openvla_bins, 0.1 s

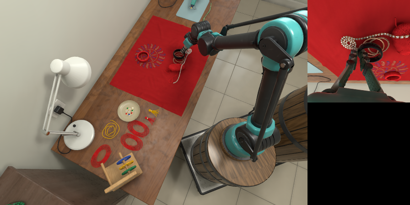R 195 -338 1124, -16 11 98, -77 61 -20, 7. Camera 967, -3 -37 -93

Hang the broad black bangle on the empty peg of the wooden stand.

128 126 123 128 128 128 13
